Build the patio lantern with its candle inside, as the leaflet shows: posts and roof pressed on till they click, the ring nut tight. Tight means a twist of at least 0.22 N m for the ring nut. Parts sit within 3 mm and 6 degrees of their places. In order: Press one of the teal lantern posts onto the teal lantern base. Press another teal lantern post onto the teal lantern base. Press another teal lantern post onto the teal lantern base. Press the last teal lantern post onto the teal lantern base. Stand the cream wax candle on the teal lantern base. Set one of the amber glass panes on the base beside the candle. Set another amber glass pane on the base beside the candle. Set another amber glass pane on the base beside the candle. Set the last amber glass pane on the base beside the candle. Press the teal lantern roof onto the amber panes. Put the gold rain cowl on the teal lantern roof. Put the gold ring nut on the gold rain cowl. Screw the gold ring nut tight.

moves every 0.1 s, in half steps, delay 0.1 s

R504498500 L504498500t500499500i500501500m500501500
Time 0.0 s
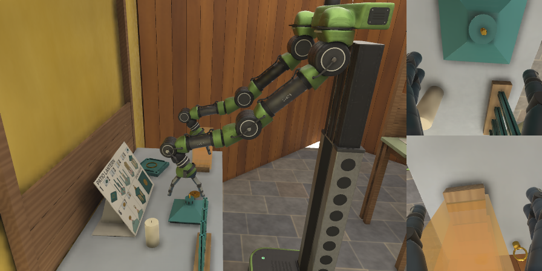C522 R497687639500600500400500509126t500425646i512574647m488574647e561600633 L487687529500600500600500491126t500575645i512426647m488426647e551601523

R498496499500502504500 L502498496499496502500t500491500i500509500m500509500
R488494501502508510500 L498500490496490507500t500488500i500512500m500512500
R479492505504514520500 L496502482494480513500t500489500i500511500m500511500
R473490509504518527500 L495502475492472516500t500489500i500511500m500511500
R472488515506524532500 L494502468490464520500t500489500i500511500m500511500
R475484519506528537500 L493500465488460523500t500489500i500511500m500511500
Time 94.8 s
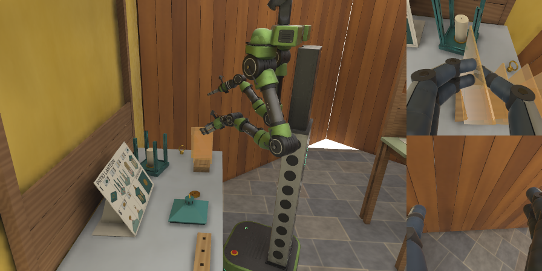C522 R531623772462537585580467550126t500425646i512574647m488574647e618647687 L503653648417553519517490598000t500509645i512495641m488495642e598634552

L405408497508506502500
L392412493506508501500
L384416486504510502500
L380422480504512502500
L376426476501514503500
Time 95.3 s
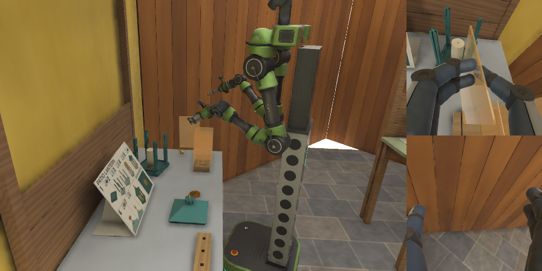C522 R531623773462537585580467550126t500425646i512574647m488574647e618647687 L482637647418552525522487597000t500509645i512495641m488495642e593643576

L375430473501516503500
L374432470499516502500
L375434469499516502500
L374434466500516500500
L374436466500516500500
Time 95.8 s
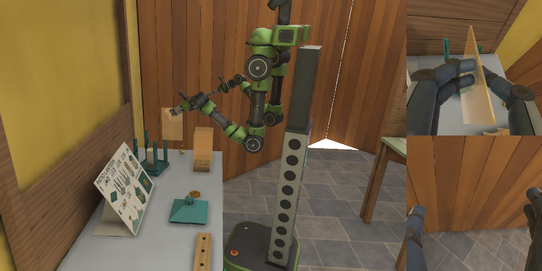C522 R531623773462537585580467550126t500425646i512574647m488574647e618647687 L457624643421551535532486594000t500509645i512495641m488495642e565647591

L372440465500518500500
L370446464500520500500
L373454463499522502500
L383478466499522502500
L401504470500522500500
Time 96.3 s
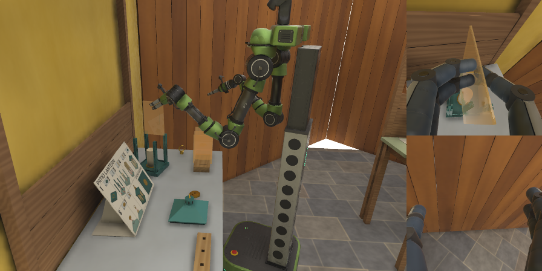C522 R531623772462537585580467550126t500425646i512574647m488574647e618647687 L431615636427551545545487588000t500509645i512495641m488495642e534640592

L432528479500518500500
L462538487500512500500
L486532493
hold
hold
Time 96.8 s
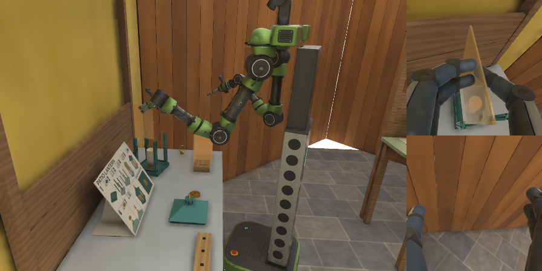C522 R531623772462537585580467550126t500425646i512574647m488574647e618647687 L422621634431551551552486584000t500509645i512495641m488495642e527637590

hold
L502500501500502500500
hold
hold
hold
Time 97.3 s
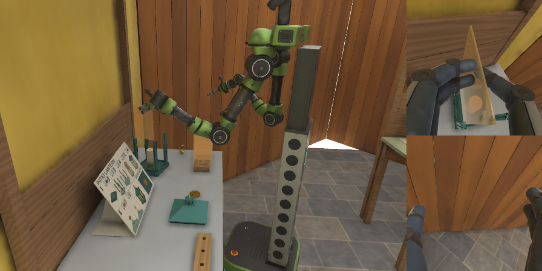C522 R531623772462537585580467550126t500425646i512574647m488574647e618647687 L422622634431551552553486584000t500509645i512495641m488495642e527637590

hold
hold
L504496500
L504494500
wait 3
L503498499
L504502497
L504506497
L504510497
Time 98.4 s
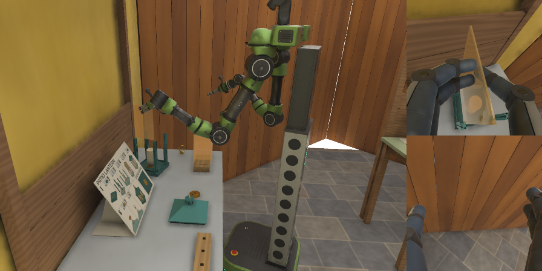C522 R531623772462537585580467550126t500425646i512574647m488574647e618647687 L422622634431551552553486584000t500509645i512495641m488495642e527637590

L503512499502500501500
L503514499
L504514500
L504514500
L504512500
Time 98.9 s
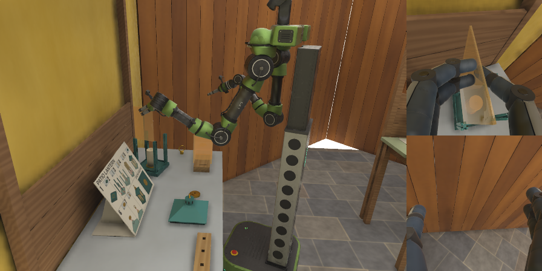C522 R531623772462537585580467550126t500425646i512574647m488574647e618647687 L422624634431551552553486584000t500509645i512495641m488495642e529638590

L503508499
hold
hold
hold
L503520499
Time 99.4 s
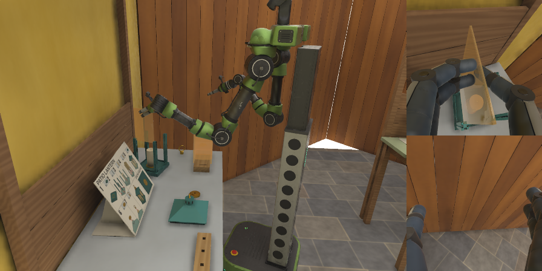C522 R531623772462537585580467550126t500425646i512574647m488574647e618647687 L422626634431551552553486584000t500509645i512495641m488495642e529638590

L503546499
L504582500
L504610500500500500500
L504632500
L503642499
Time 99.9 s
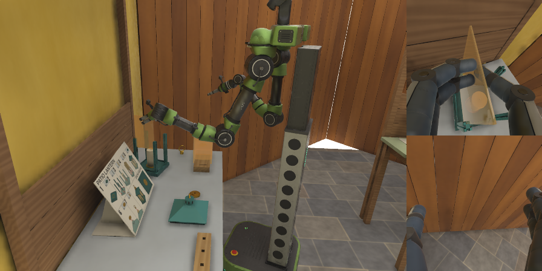C522 R531623772462537585580467550126t500425646i512574647m488574647e618647687 L422642634431551552553486583000t500509645i512495641m488495642e534641590

L503644499
L503636499
L504616500
L504594500
L504566500
